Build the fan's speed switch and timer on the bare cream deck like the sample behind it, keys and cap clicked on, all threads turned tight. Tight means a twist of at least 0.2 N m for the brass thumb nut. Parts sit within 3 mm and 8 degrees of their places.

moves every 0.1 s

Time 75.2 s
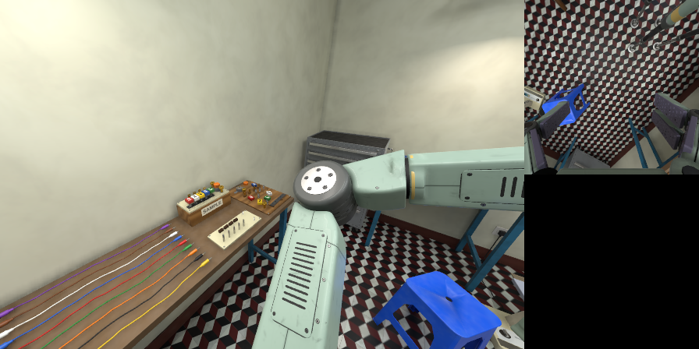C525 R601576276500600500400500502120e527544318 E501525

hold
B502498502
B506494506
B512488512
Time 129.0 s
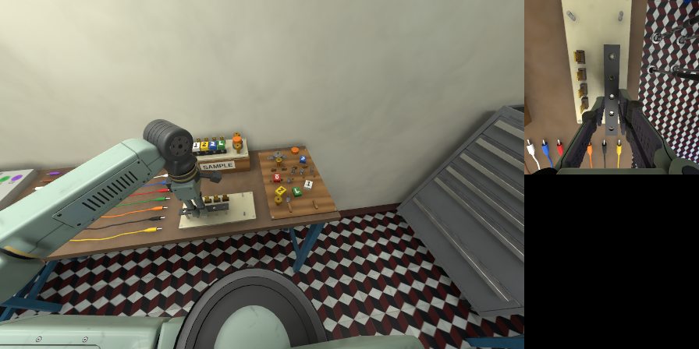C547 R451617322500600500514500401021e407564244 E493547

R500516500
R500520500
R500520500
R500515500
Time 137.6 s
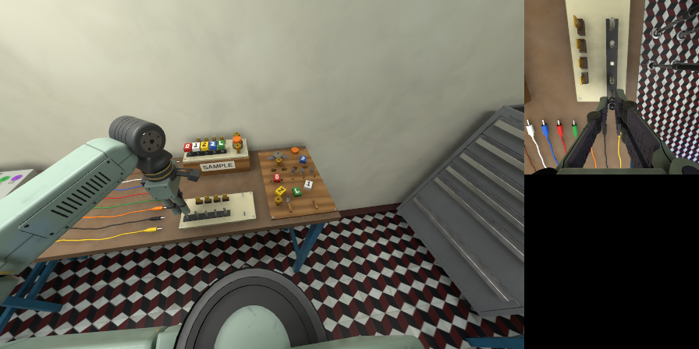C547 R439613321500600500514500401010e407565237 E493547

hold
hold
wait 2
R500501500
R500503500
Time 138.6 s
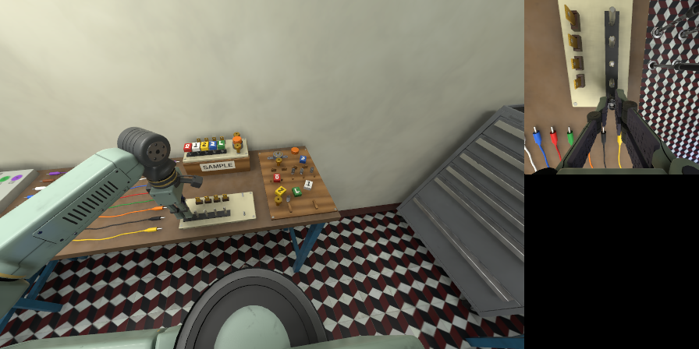C547 R439620321500600500514500401010e407568237 E493547

R500514500
R500509500
hold
hold
hold
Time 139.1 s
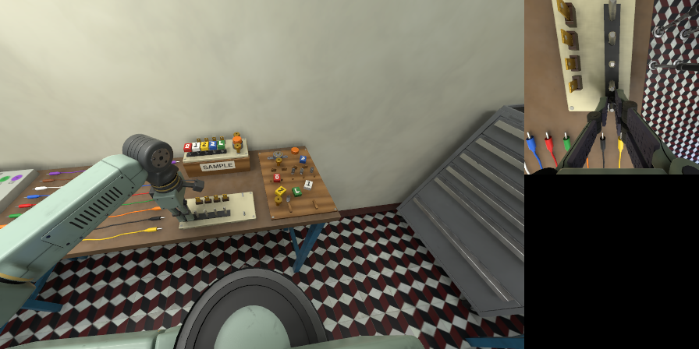C547 R439623321500600500514500401010e407570237 E493547

R500501500500500500513
hold
hold
hold
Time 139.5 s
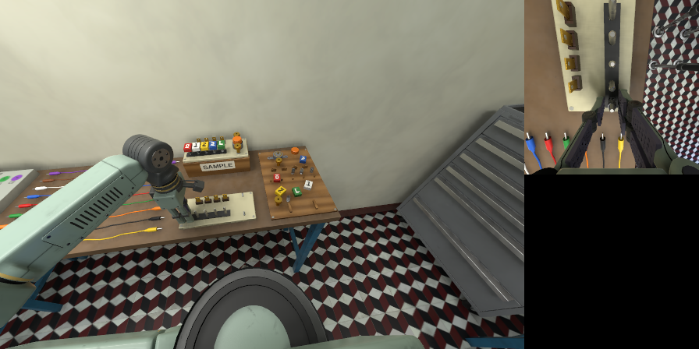C547 R439623321500600500514500401024e407570237 E493547

hold
hold
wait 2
R500493500
R500485500
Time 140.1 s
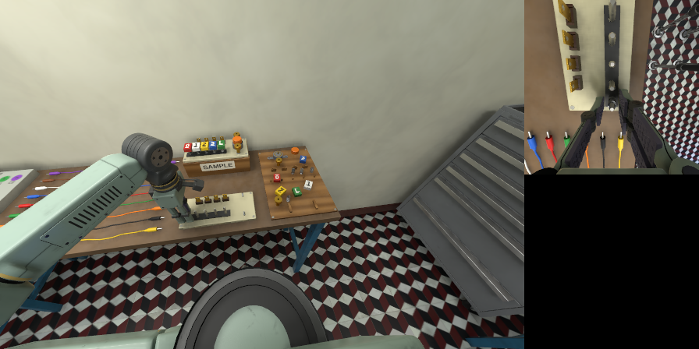C547 R439621321500600500514500401024e407569237 E493547

R502477501
R506474501
R515480503
R526488506
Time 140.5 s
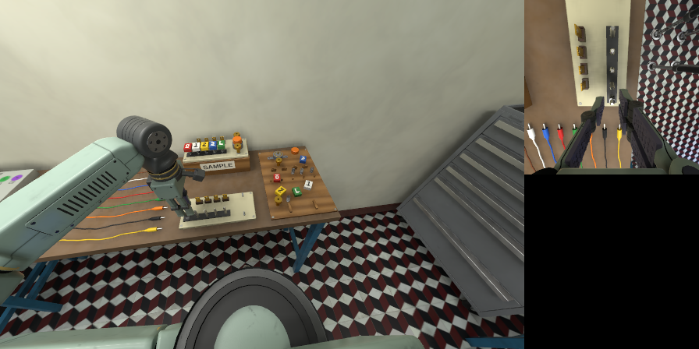C547 R443613322500600500514500401024e407564239 E493547

R541495510
R553499512
R563500513
R566500514
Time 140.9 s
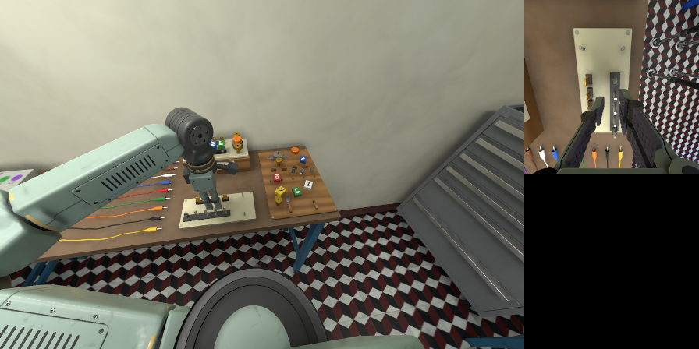C547 R466612326499600500514500401024e408559254 E493547

R569500515
R569501515
R569501515
R569500515
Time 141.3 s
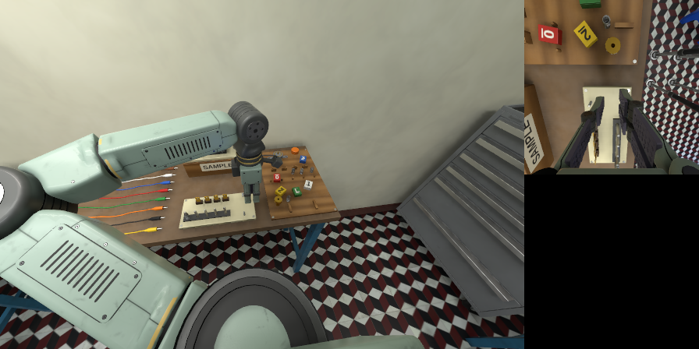C547 R494612332499600499514500401024e417552280 E493547

R567500515
R562500514e537501557
R551504511e531514549
R538508508e524515536
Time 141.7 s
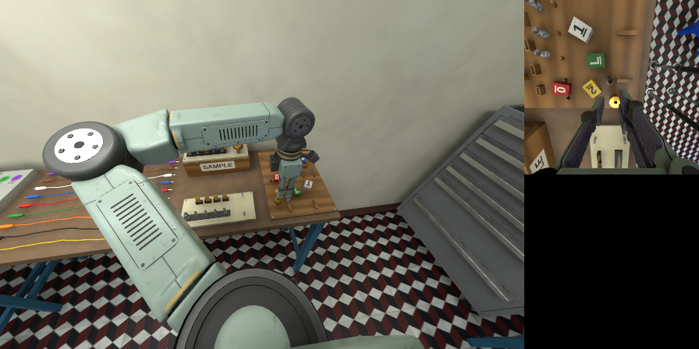C547 R517613337499600499514499401024e432551304 E493547

R522511506
R511511503
R503508501
R500503500
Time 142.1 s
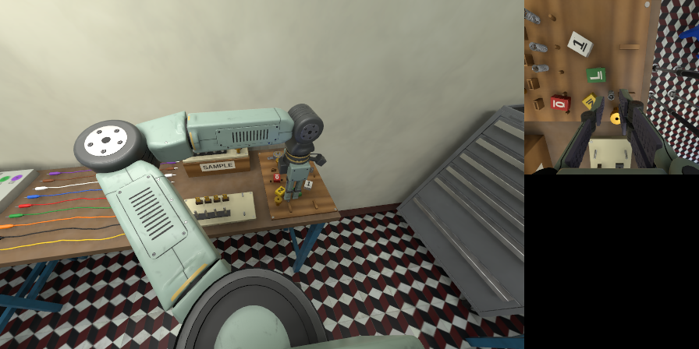C547 R522617338500600500514500401024e436553309 E493547

hold
hold
hold
R500503501
R500506501
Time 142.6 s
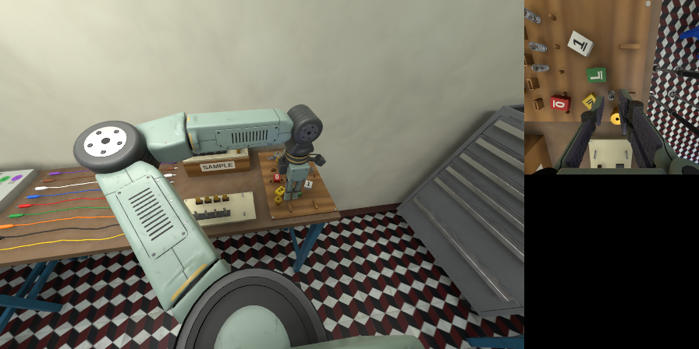C547 R521617338500600500514500401024e436554309 E493547

R500513501
R500518500
R500518500
R500513500
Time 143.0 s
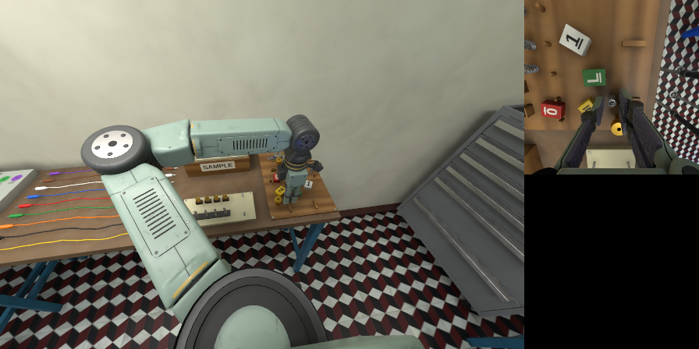C547 R521624338500600500514500401024e436557310 E493547

R500507500
hold
hold
R500501500500500500484
hold
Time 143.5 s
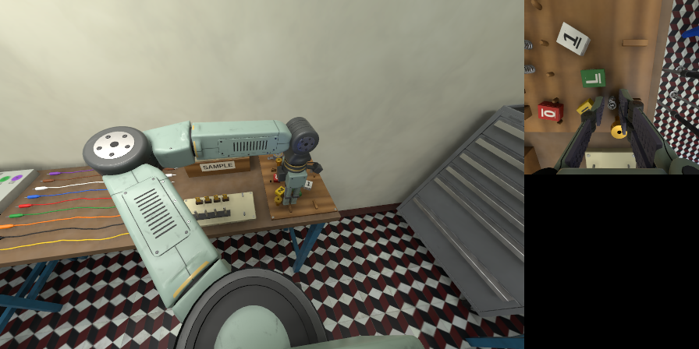C547 R521625338500600499514499401023e436557311 E493547

hold
hold
hold
hold
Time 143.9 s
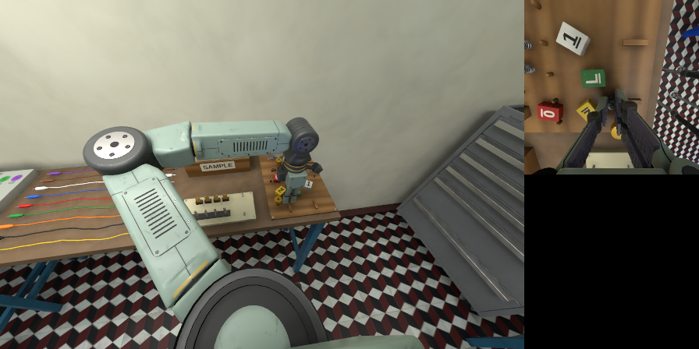C547 R521625338500600500514500401010e436557311 E493547

R500500500500500500497
R500500500500500500497
R500500500500500500497
R500500500500500500497
R500500500500500500497
R500500500500500500497
R500500500500500500497
R500500500500500500497
R500500500500500500497
R500500500500500500497
R500500500500500500497
R500500500500500500497
R500497500500500500497
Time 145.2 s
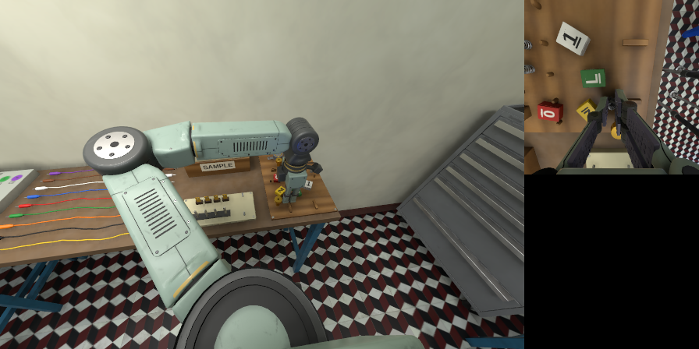C547 R521625338500600500514500401010e436557311 E493547

R500490500500500500497
R500481500501500500497
R498472500500500500497
R492470498
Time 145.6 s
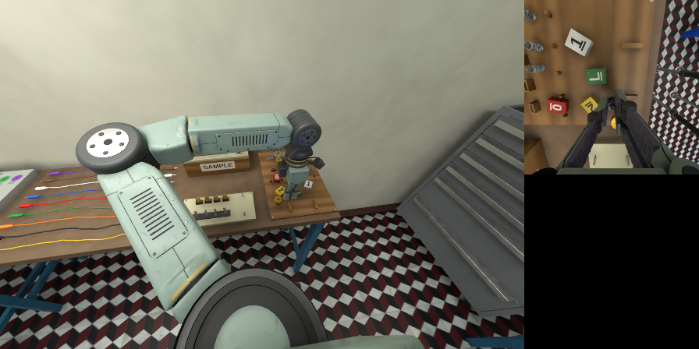C547 R521618338500600500514500401010e436554309 E493547

R482473496
R468483493500500500500
R453492490
R442498487
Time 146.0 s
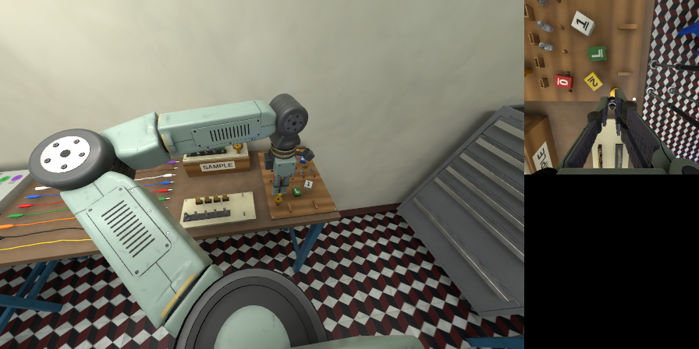C547 R509610336500600500514500401010e427553298 E493547

R435500485
R432500485
R432501484
R432501484
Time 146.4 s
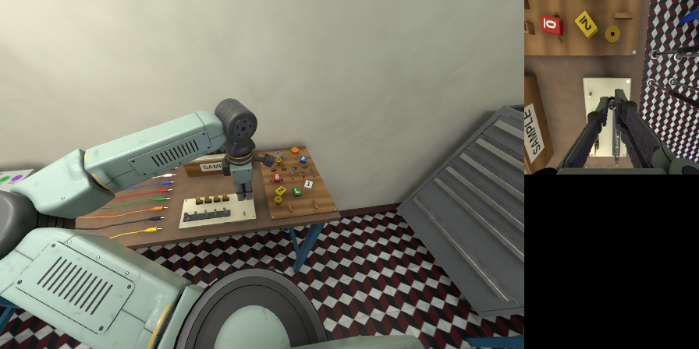C547 R482610330501600501514500401010e412559273 E493547

R432501484
R436500486e492501440
R440500487e498494447
R453501490
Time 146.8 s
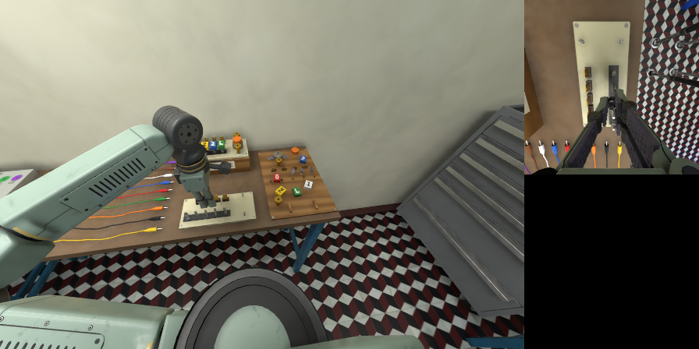C547 R456610324501600501514500401010e407562248 E493547

R468503493
R482506496
R493509499
R499509500
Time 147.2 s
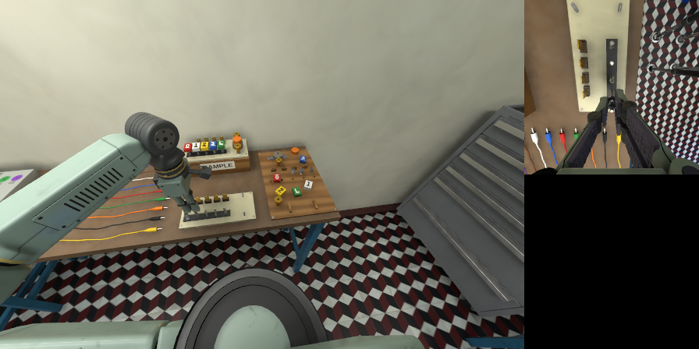C547 R446612322500600500514500401010e407565241 E493547

hold
hold
R500500500
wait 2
R500501500
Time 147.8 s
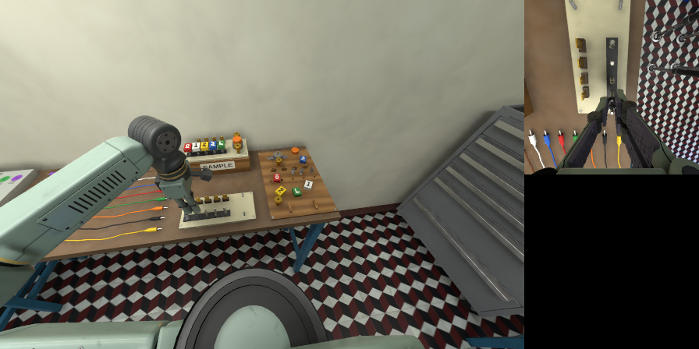C547 R446614322500600500514500401010e407565241 E493547

R500503500
R500509500
R500515500
R500518500
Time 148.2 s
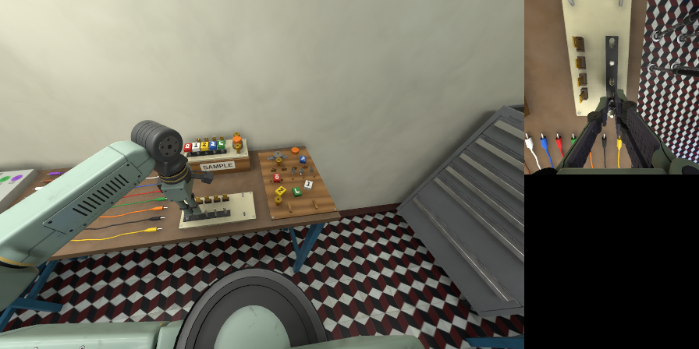C547 R446617322500600500514500401010e407567241 E493547

R500518500
R500514500
R500510500
hold
